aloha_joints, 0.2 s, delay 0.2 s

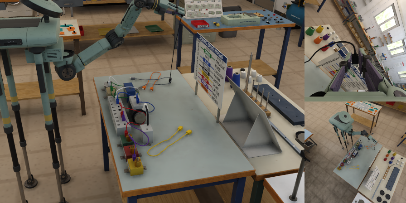R joints -17 112 44 67 -38 -91 86, 907 -105 535, 94 5 -34, 32 -52 80, 18. Torso joints 580. Base. Camera 399 -2040 1060, 16 86 -49, 98 -17 1
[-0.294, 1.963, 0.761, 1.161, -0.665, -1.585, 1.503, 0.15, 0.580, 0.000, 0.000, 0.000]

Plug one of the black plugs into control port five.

[-0.428, 1.745, 0.894, 1.557, -0.545, -1.528, 1.496, 0.07, 0.580, 0.000, 0.000, 0.000]
